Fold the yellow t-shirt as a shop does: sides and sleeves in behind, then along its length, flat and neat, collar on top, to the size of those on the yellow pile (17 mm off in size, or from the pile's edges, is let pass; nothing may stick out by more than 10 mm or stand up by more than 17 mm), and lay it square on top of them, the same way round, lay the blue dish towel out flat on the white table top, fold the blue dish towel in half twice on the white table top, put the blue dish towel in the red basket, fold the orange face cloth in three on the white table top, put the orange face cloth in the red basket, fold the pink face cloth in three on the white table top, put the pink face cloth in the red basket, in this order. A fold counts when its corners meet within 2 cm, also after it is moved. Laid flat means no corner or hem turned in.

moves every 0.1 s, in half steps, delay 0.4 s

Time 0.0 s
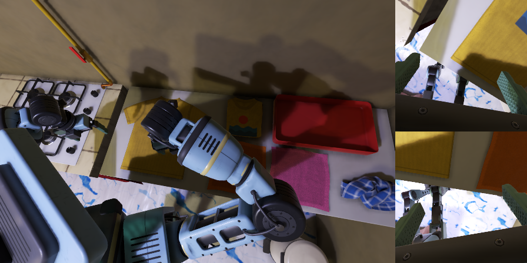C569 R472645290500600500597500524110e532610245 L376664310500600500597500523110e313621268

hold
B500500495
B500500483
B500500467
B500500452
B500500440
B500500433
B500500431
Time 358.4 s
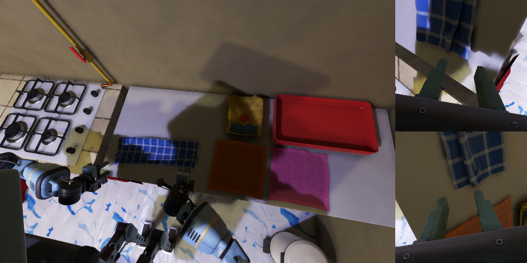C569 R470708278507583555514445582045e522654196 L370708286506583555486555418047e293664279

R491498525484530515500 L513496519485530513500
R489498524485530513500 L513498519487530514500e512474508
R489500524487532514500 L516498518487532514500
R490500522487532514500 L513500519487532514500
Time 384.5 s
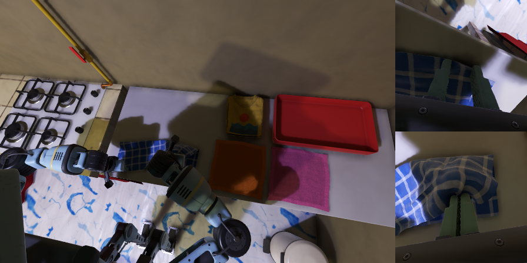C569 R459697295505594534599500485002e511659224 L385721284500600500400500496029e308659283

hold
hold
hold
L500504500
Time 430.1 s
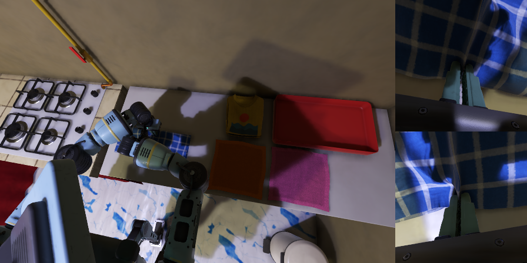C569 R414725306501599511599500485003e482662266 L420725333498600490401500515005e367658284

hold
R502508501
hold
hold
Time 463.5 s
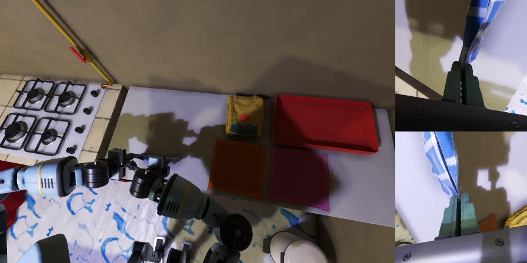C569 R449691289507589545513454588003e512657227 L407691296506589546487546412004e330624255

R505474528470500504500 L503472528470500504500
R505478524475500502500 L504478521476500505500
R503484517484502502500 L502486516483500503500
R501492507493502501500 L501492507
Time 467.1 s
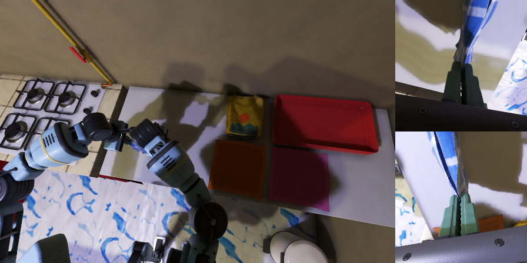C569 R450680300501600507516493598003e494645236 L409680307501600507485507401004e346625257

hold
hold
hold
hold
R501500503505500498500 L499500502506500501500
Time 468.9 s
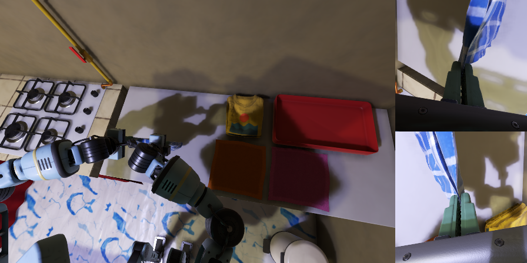C569 R451680305507587548513451586003e506649232 L409681311507587549487549414004e335620255

R502496505524500495500 L502498505524502495500
R499498502517500497500 L500498504517500497500
R499500502509500500500 L501498503509500500500
L500500500
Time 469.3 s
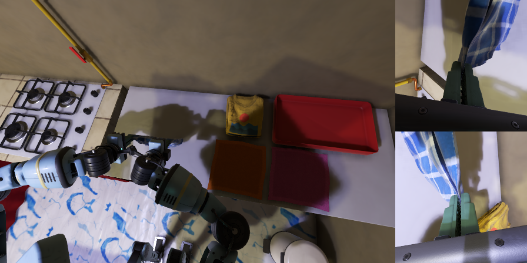C569 R451680307510574567512433573003e510652229 L409681313509574567489568427004e333620255

hold
hold
hold
hold
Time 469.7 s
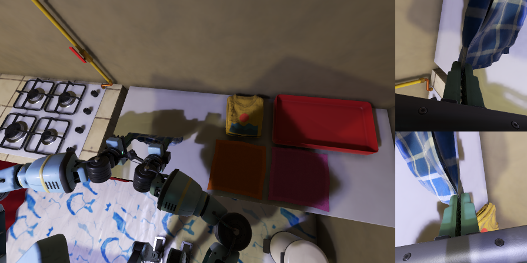C569 R451680307512564576510423563003e511654228 L410680314511564576491577437004e333621255

hold
hold
R492494490493500501500 L494502495493500501500
R484490477484500502500 L486504487484500502500
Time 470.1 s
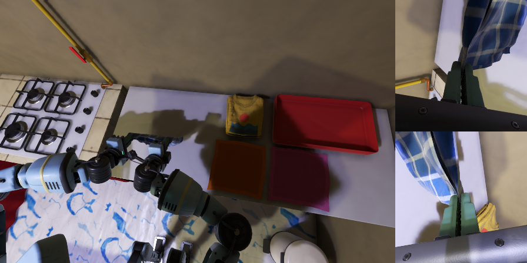C569 R451680308512564576510423563003e511654228 L410680314511564576490577437004e333621255

R474486464475500502500 L481504478477500503500
R470484456470500504500 L477506472470500504500
R467480452467502505500 L476508471467502505500
R465480451468506503500e465470519 L476508470467504505500
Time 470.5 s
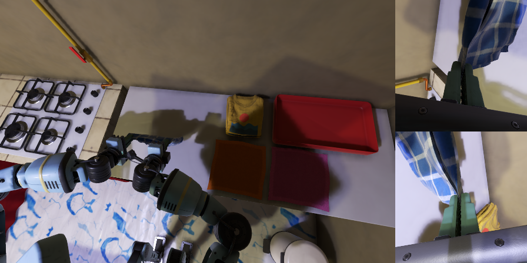C569 R450679306511567573511426566003e511654228 L409681313511567573490574434004e332621255

R465482451469510501500 L476508470468508503500e479494493
R465484451469514501500e457468518 L478508470469512501500
R464484453470516499500e455454517 L480508471472518498500
R465486456473520497500e454452514 L482512472473520497500
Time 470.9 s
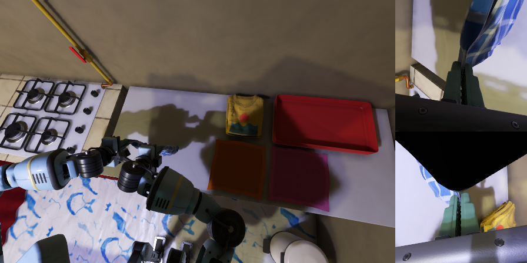C569 R444675297509582557513442581003e506650231 L404682308510582557487558419004e328619254

R466488458476522496500e450458513 L483512475476522496500
R468488459478524495500e449458510 L484508477477524496500
R468490459478526495500e451460506 L485510476478524495500
R467488461478526495500e450460504 L485510476478524495500
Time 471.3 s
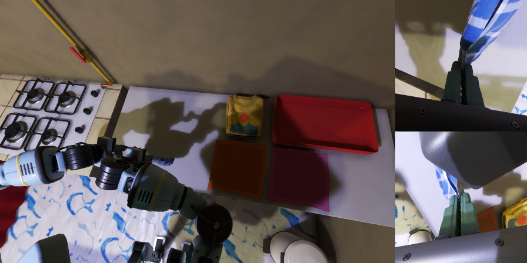C569 R437672288513591539521459589003e497642235 L400683302513591539479541411004e323619252

R466488463478524495500e451460502 L484508477478526495500
R468490464479524493500e450466499 L485512476478526495500e493516501
R468490464479526493500e448470498 L485508476479526493500e484524497
R466488463481526494500e449472497 L484506477479526493500e487528501
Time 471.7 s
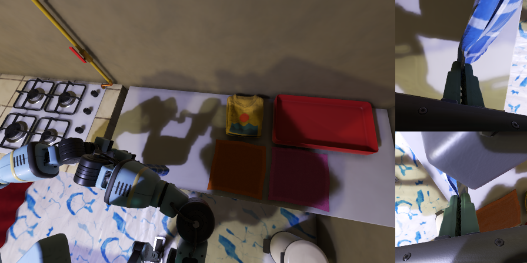C569 R429669278523596517538475589003e486633238 L396686296522596518463525411004e317624251

R466490463481526494500e451476496 L482510477479526493500e488528501
R468488464481526494500e453474492 L486506478481526494500e496522498
R476490471485520495500e463482494 L489506482485520495500e499514502
R483494479488514497500e476490496 L491506487490514498500
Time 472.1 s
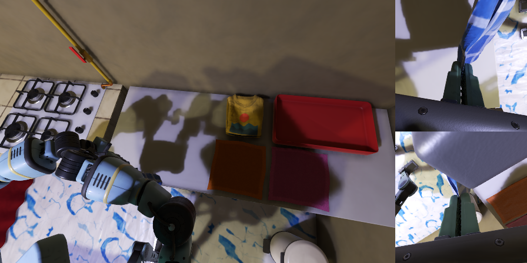C569 R422667271528596499551485585003e475625238 L393687291528596500449515415004e313628251

R492496490
R497498497498502499500 L498504499497502501500
hold
hold
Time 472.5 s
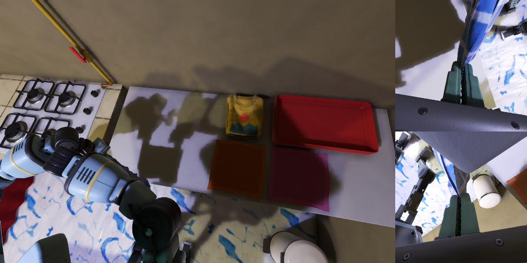C569 R415665263531593480566494575003e466621237 L390689286531593480434506425004e312633251

L499500502502500501500
hold
hold
hold
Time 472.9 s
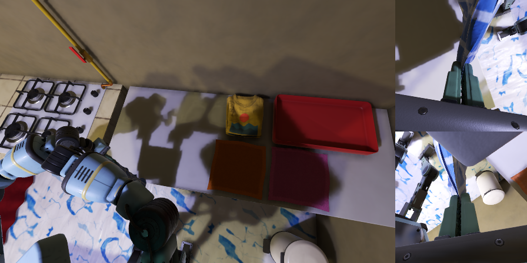C569 R414664262531593478568495573003e464620236 L390689286531592478432505426004e312633251

hold
hold
hold
hold
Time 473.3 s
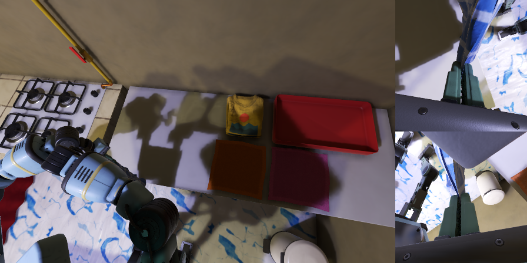C569 R414664262531593478568495573003e464620236 L390689286531593478432505426004e312633251

hold
hold
hold
hold
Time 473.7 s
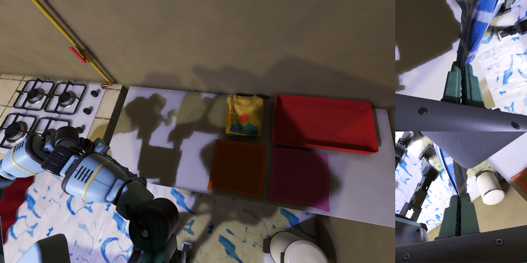C569 R414664262531593478568495573003e464620236 L390689286531593478432505426004e312633251

hold
hold
hold
hold
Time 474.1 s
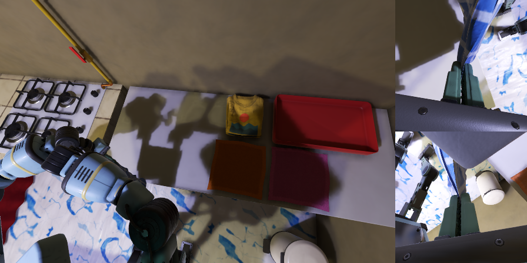C569 R414664262531593478568495573003e464620236 L390689286531593478432505426004e312633251

hold
hold
hold
R511506500501494503500 L501500494502494505500
R519514502503486508500e535494500 L503498488505486509500
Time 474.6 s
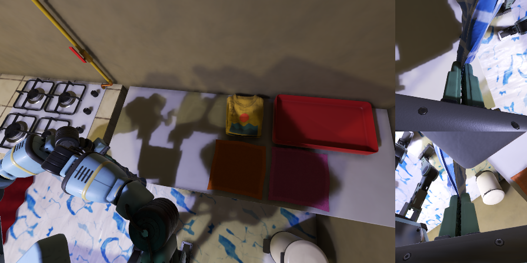C569 R414664262531593478568495573003e464620236 L390689286531593478432505426004e312633251

R528522502505478513500e552484497 L506494481508478512500
R532526501508474517500e562478493 L508488477509474515500
R534528502508472517500e566480490 L508488473508472517500
R534528502508472517500 L510488474506472516500
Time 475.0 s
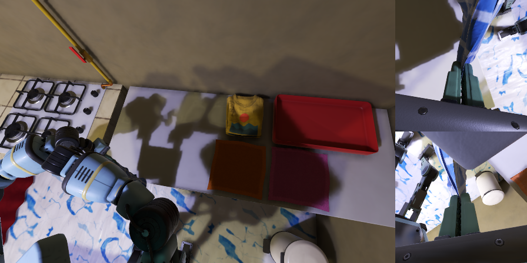C569 R415665262530593479566495575003e465620236 L390689285530593479434505425004e312633251

R534528502508472517500 L509490475506472516500
R534532502508472517500 L508492473508472517500
R532532501508472517500 L507492470508472517500
R532534497506472516500 L505494469506472516500
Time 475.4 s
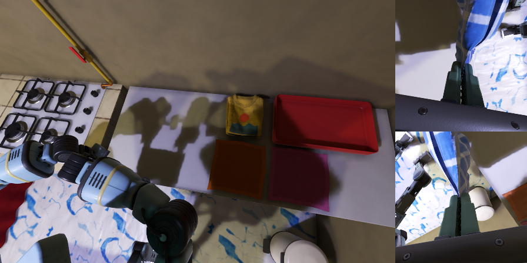C569 R421670262523597489552497585003e478616235 L391687281523597490448503415004e311627250

R532538492506472516500 L507502466506474516500
R527546488506476516500 L504512462506476516500e530474502
R517550481504482511500 L502526461503482512500
R507552475500490504500 L499538464499488506500
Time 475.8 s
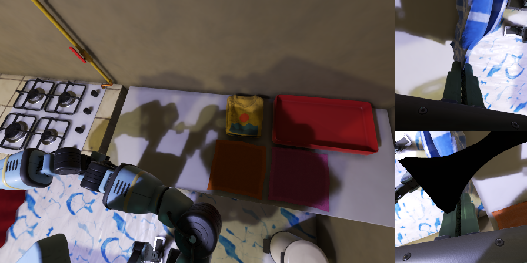C569 R429677263512599499534497594003e492620233 L393685275512599499467503406004e314621249

R499556473499496502500 L494550469
R497558477497498501500 L495556476
R498560484497500501500 L497560483497500501500e508526510
R499560488497500501500 L499560488496500500500e507524510
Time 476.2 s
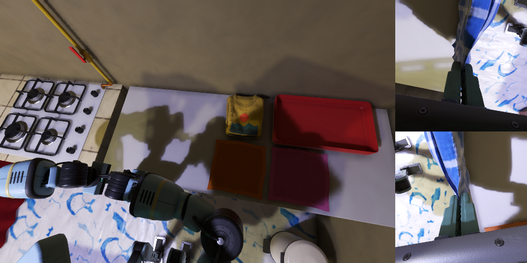C569 R434687260502600504517496598003e505627231 L394688267501600505483505402004e319616250

R499562493496500500500 L500562496
R499560497496500500500 L500560500497500501500
R500548500 L500548500497500501500
R500532500 L498532499
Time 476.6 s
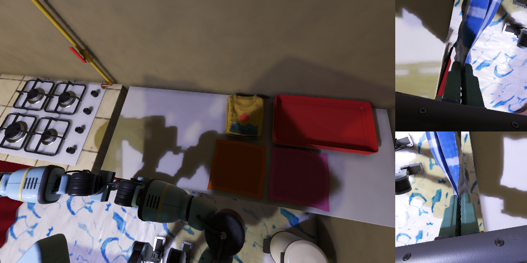C569 R434699255500600503515497599003e506634231 L393700262500600503485503401004e320621252

R500514500 L498516499
hold
hold
hold
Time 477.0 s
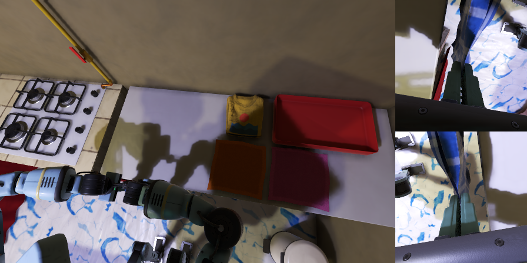C569 R434712255500600500515500599003e506641232 L393712261499600500485500401004e322628254

hold
R500500500
hold
hold
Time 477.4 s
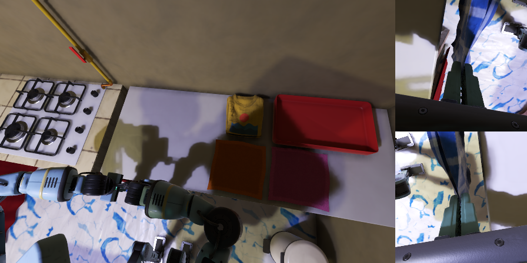C569 R434713255500600501515499599003e505643232 L392714261500600501485500401004e322629254

hold
hold
hold
hold
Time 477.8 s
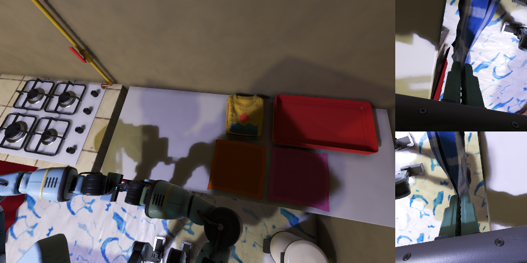C569 R434713255500600501515499599003e505643232 L392714261500600501485500401004e322629254

R500506504496500500500 L502504505496500500500
R502510510493500501500 L502510510493500501500
R502516514490500502500 L502518514491500500500
R503520519488500501500 L503520519490500502500
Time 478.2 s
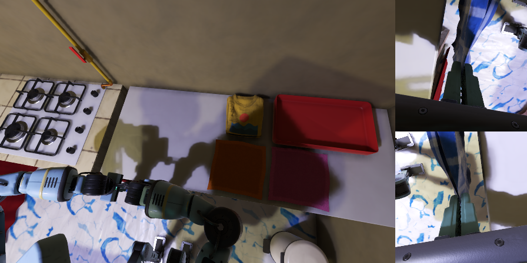C569 R434713255500600501515499599003e505643232 L393714261500600501485500401004e322629254

R504520521488500501500 L502520521488500501500
R504518521488500501500 L504518521488500501500
R503514523488500501500 L503514523488500501500
R504512526490500502500 L504512526490500502500e517512506
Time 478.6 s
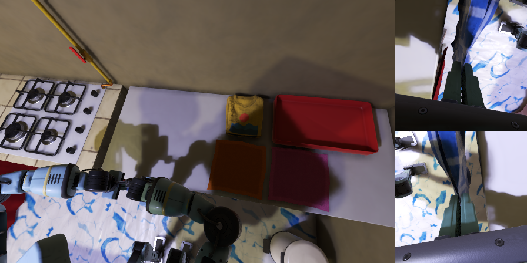C569 R434715256499600496515504599003e505644232 L393716263499600496485496401004e323631255

R506508527493500501500 L506508527490500502500e522508505
R506506527491500500500 L506504527492500503500
R505502528493500501500 L505502528493500501500
R505504528493500501500 L502504529494500499500
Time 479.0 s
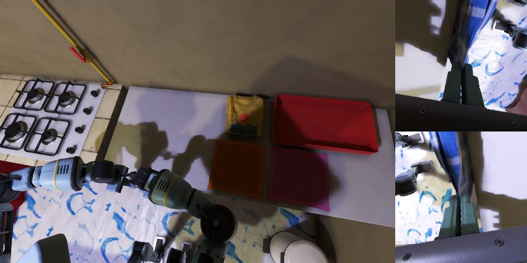C569 R435719260498599488515512598003e502648233 L393719267498599488485488402004e326636256

R504502530 L504502535498498499500
R503504532 L504502535
R505502533500500500500 L506502531500500500500
R506500531 L505502533
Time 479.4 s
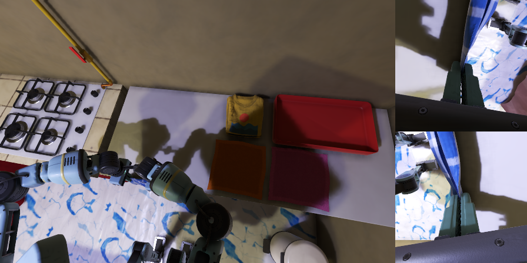C569 R436720266497598481515519597003e499650234 L394721272496598481485481403004e331638257

R506502531 L505502533
R504502530503500499500 L505502533502500501500
R504502530e479494508 L504502530504500500500
R505500533504498500500 L504502530e519496502
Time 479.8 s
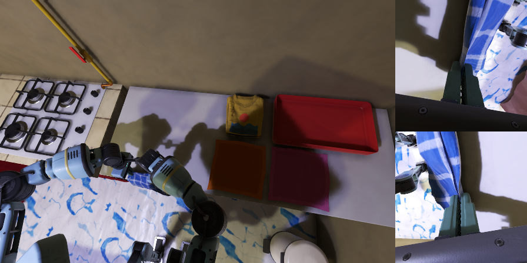C569 R437721274496598478515522596003e495652236 L396721280497598479486478403004e334640258

R505500533504500500500 L505502533504500500500e519500502
R507502534505500498500 L504502535506500501500e517504501
R505504533505500498500 L505502533507500499500e514508502
R505500533507500499500 L505500533507500499500e515502500
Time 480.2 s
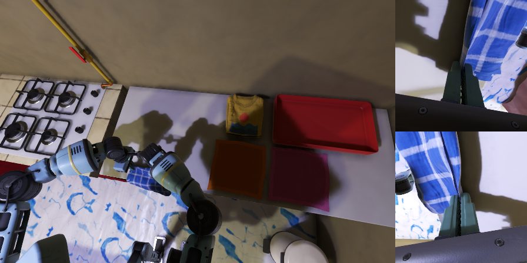C569 R438721280497598479515521597003e491652237 L397721287497598479485479403004e338642259

R506502531507500499500 L504504530507500499500
R505500533507500499500 L505502533507500499500
R505502533507500499500 L504502535507500499500
R505502533510500498500 L504502535509500500500
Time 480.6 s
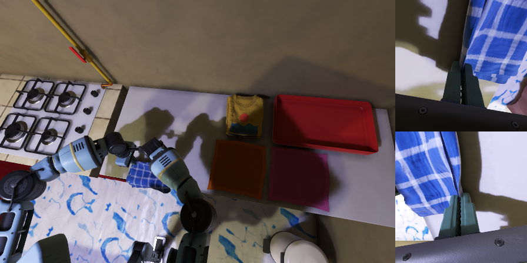C569 R439721288497598483515517597003e487651238 L398721294497599483485483403004e342643259

R504502535510500498500 L507502534512500499500
R505502533509500500500 L505502533510500498500
R504502526507500499500 L504502526507500499500
R503502519505500498500 L503502519506500501500
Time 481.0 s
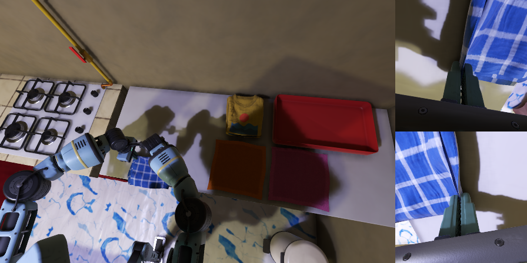C569 R440721294498599488515513598003e483652238 L399722301498599487485487402004e345644259

R502502510 L502502510
hold
hold
R499498502502500501540 L499498502501500498540
